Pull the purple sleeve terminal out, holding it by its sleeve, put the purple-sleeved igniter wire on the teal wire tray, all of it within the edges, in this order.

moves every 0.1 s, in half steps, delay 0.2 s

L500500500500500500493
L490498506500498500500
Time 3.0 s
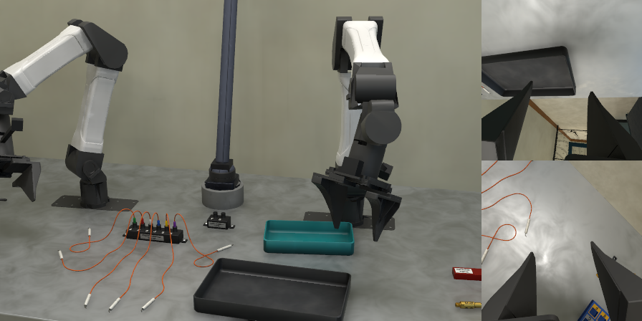C519 R386621547525576441422480441075 L548622511473589464582502443075

L474494517500496500485
L451492532500494500500
L431492543500490500492
L416492553501488498500
L410494559501486498493
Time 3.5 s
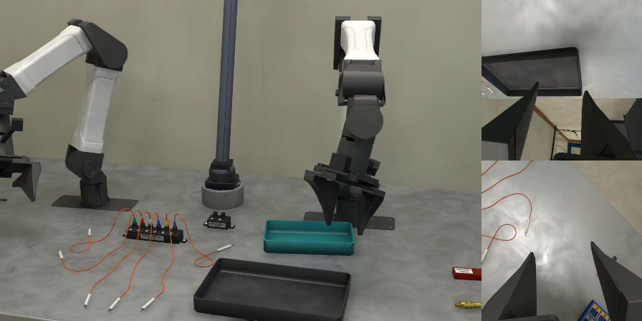C519 R386621547525576441422480441075 L539621517474589463584502446052

L409496561501486498500
L407496564501486498492
L407496564501488498500
L408494567501488498493
L405492565499486497500
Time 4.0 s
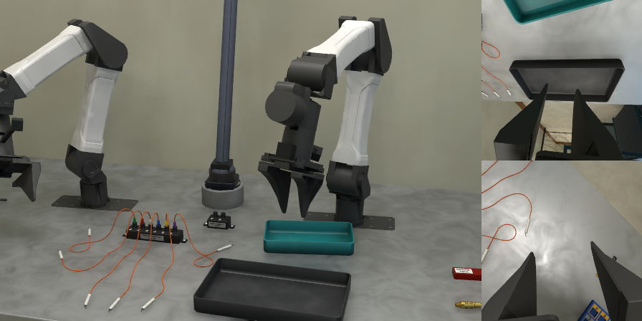C519 R386621547525576441422480441075 L516620532480590461590502456037

L404494562499486497492
L404498562501486498500
L405500565501488498493
L404504567501488498500
L405506565501488498500
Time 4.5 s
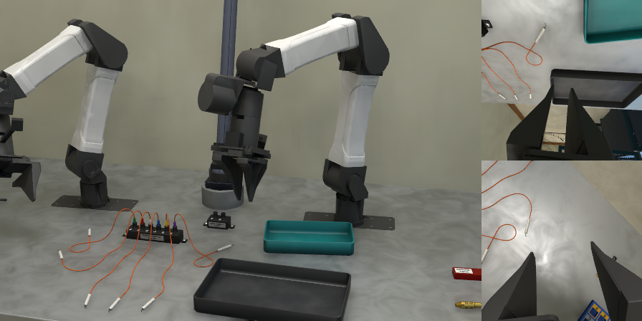C519 R386621547525576441422480441075 L492619548485590460595501468015

L404512562501486498500
L407516562499486497500
L416526553499488497500
L431536539501492498500
L453538521501494498500
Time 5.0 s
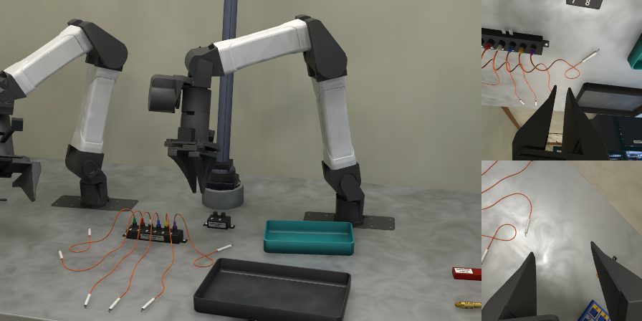C519 R386621547525576441422480441075 L469622563490590459598501478015

L473534507
L487524499
hold
hold
hold
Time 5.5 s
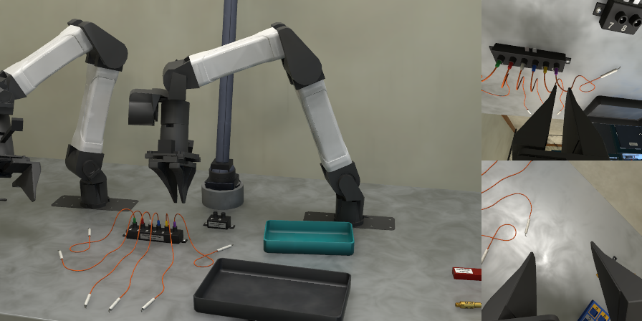C519 R386621547525576441422480441075 L462629565491591459598501481015

L495516497499496502500
L491526492500490507500
L491534492499488509500
L492534491499488509500
L494530490
L495528488
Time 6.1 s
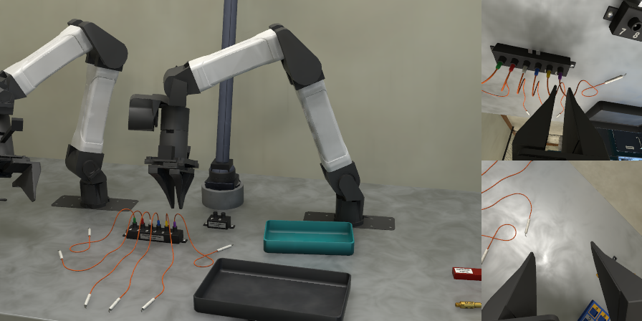C519 R386621547525576441422480441075 L461633565489590459599506487015

L497524489
L500524493500500500500
L501520494
L502516497
L501510498
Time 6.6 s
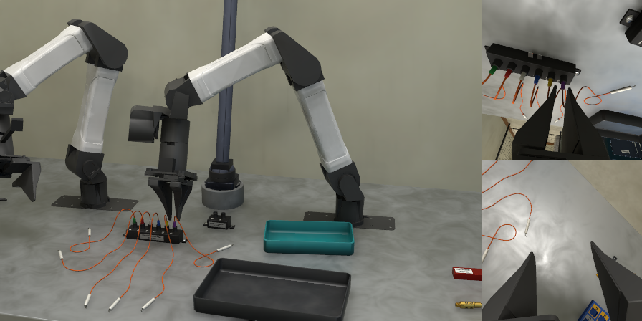C519 R386621547525576441422480441075 L460638563488590458599508489015

hold
hold
hold
L501506498501500498485
hold
hold
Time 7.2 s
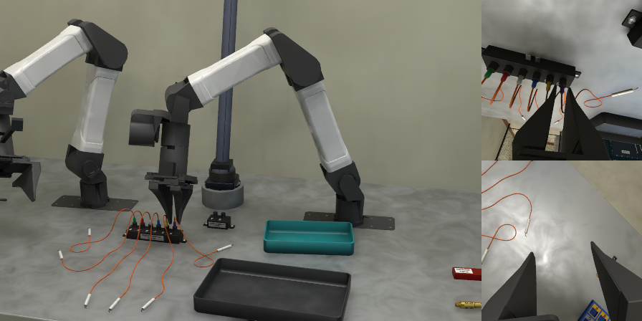C519 R386621547525576441422480441075 L460639562488590458599508489015

L500506500500500500500
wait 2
L501498498
L500490500
L500484500
L499476497
L498468499
L498464499
L500464500
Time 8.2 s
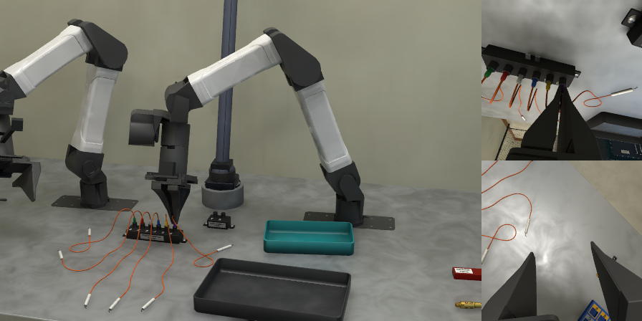C519 R386621547525576441422480441075 L460638562488590458599508489004

L503468502
L504478500
hold
hold
hold
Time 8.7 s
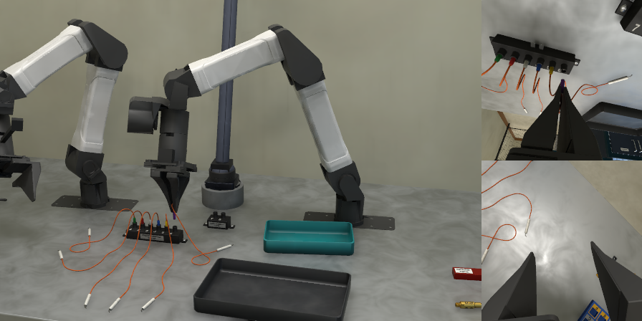C519 R386621547525576441422480441075 L460632562489590458599507489004

hold
L502474497
L507454492502498501500
L510432487
L514416483502502501500
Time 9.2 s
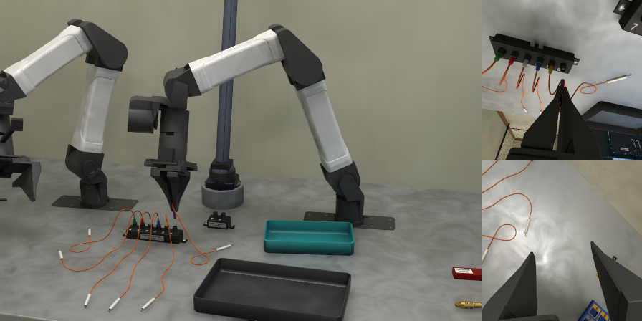C519 R386621547525576441422480441075 L460630562489590458599507489004

L520400481500512500500
L523390481498522499500
L521394484498532499500
L517402487498536499500
L516412488496538500500
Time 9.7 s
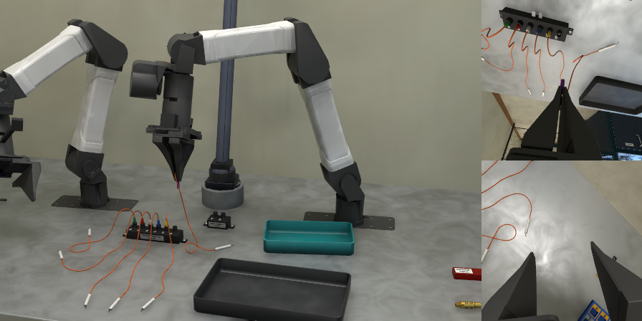C519 R386621547525576441422480441075 L464608557486590459598506480004

L515418490492538502500
L514428492489538503500
L513432494485536505500
L512434495483534509500
L512434495484534512500
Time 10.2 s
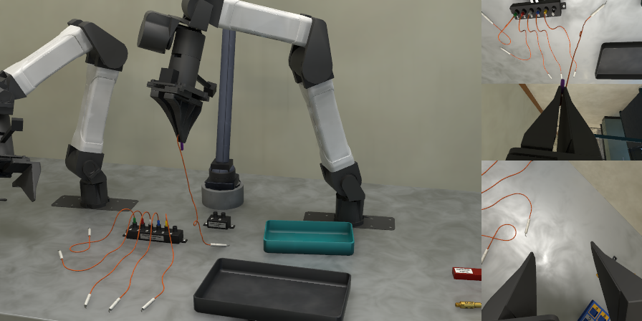C519 R386621547525576441422480441075 L467589555472587460586504449004

L509434496483534513500
L508432498482534515500
L512432495483532518500
L514432499485532519500
L521432500485532519500
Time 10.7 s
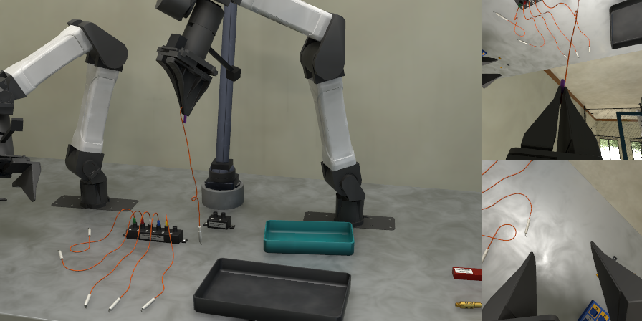C519 R386621547525576441422480441075 L469574553453578459568502427004

L527434502485532519500
L546436504486530520500
L565440507488528521500
L586460511492520514500
L598482515
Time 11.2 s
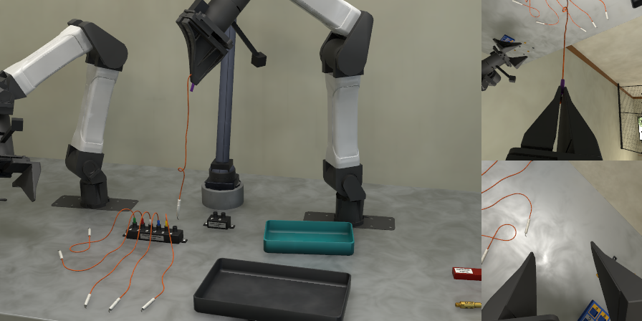C519 R386621547525576441422480441075 L477558553432564465546500411004

L598506515499500502500
L591518514500494500500
L582524510501490498500
L569522508501490498500
L560524507501490498500
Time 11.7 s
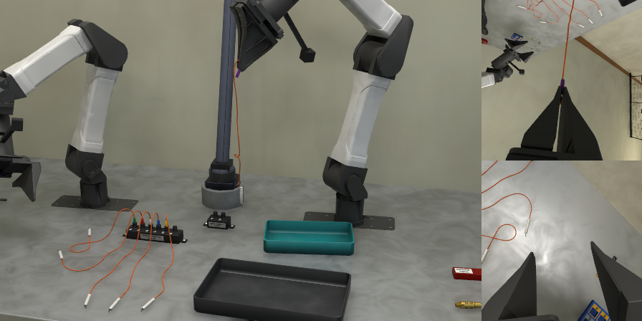C519 R386621547525576441422480441075 L500557556428560465544500410004

L549522507501492498500
L538518506501494498500
L528514504501496498500
L516510505
hold
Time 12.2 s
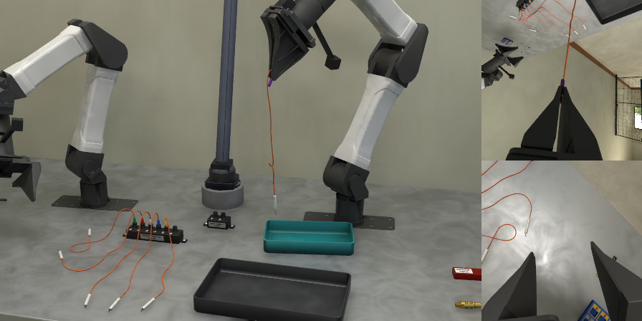C519 R386621547525576441422480441075 L512561557432561459551500414004

L503502502
hold
hold
hold
hold
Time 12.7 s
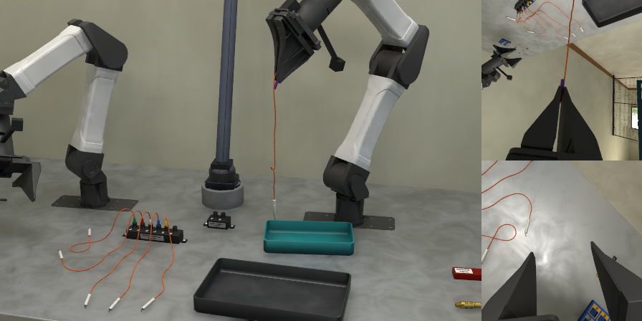C519 R386621547525576441422480441075 L514562557432561459552500414004

hold
hold
hold
hold
hold
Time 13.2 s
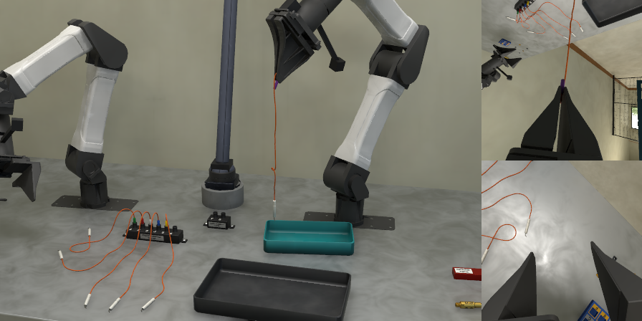C519 R386621547525576441422480441075 L514562557432561459552500414004

hold
hold
hold
L502522504506500494500
L506542501510498487500
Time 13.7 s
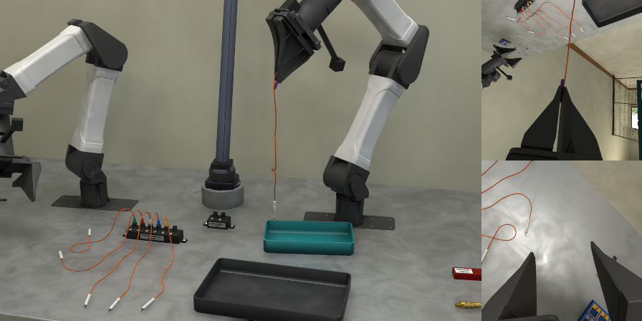C519 R386621547525576441422480441075 L514562557432561459552500414004

L524554495512490484500
L544552488508478486500
L559546481506468490500
L565538480506464494500
L564530477505460496500
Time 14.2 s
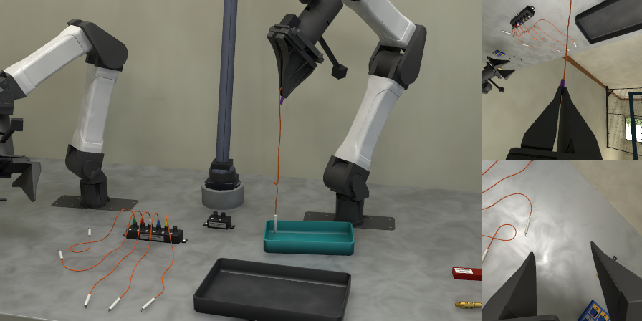C519 R386621547525576441422480441075 L519572556443570457560500420004

L562528476505460496500
L557528477505460496500
L554532478507460495500
L548544481514462492500
L542556483519466490500
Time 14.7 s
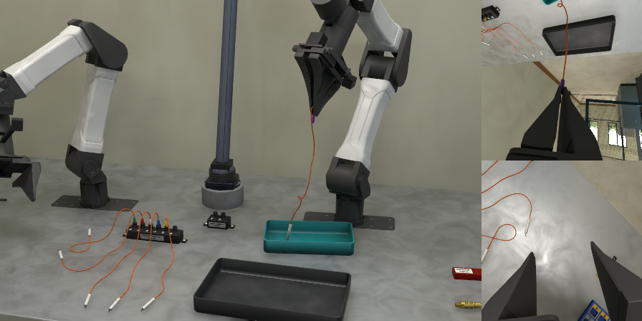C519 R386621547525576441422480441075 L534579549462573444583500444004

L531570499522476490500
L519580515525484489500
L509582540525492489500
L501578554524496491500
L486572561521500491500
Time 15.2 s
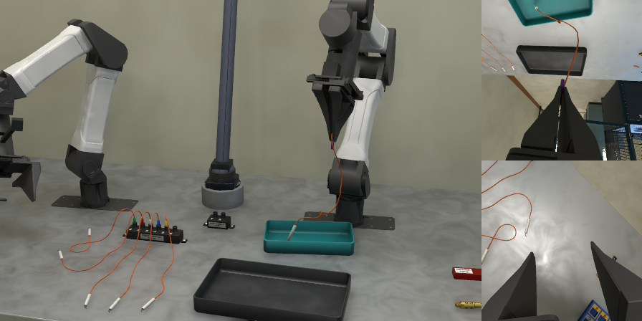C519 R386621547525576441422480441075 L542595550480585452592500462004

L470572556521500491500
L455572546517500491500
L449570533510500494500
L441572514
L439576502
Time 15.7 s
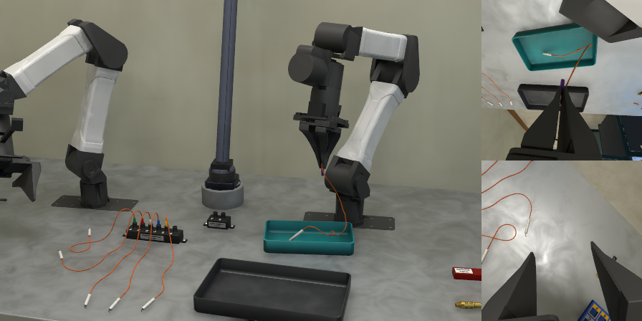C519 R386621547525576441422480441075 L535613563486593467593501463004

L442578489
L447578481
L459580474
L472578472
L484564475
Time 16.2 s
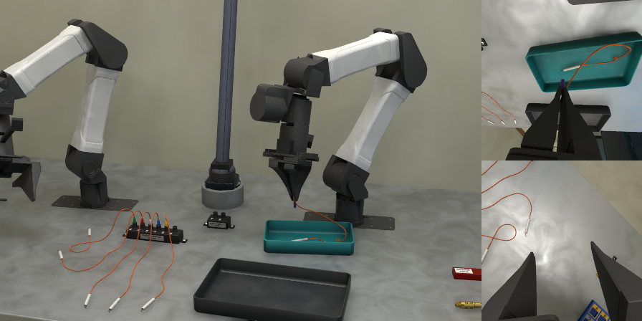C519 R386621547525576441422480441075 L520631561486594468593501462004

L491546479
L497526489
hold
hold
hold
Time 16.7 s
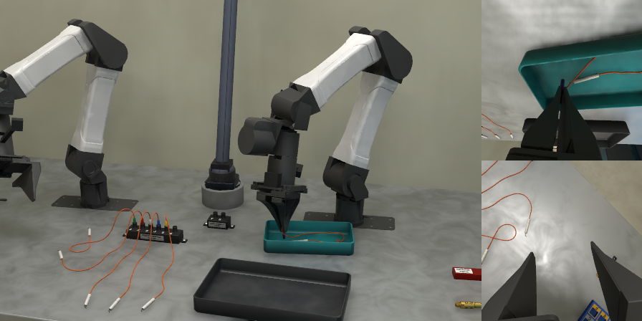C519 R386621547525576441422480441075 L517643556487594468593500462004

hold
hold
hold
hold
hold
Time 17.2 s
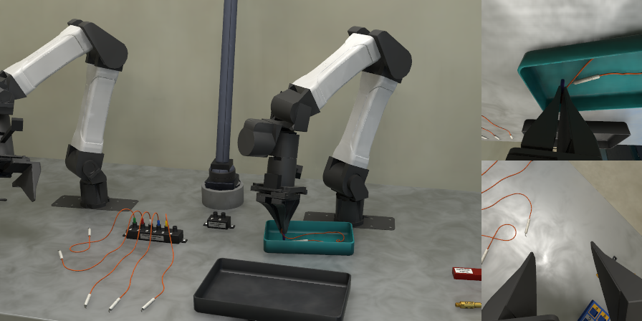C519 R386621547525576441422480441075 L517643556487594468593500462004

hold
hold
hold
hold
L502502501503500499518
